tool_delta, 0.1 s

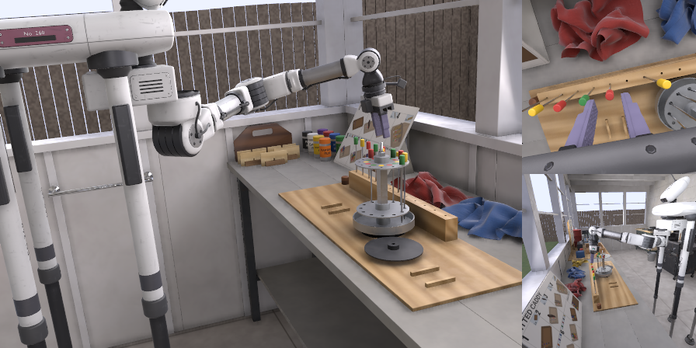R 347 299 1477, 17 98 5, 28 0 -96, 34. Base. Camera 1376, -2 26 97, 100 8 0

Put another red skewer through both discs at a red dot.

R499500508 B500500500
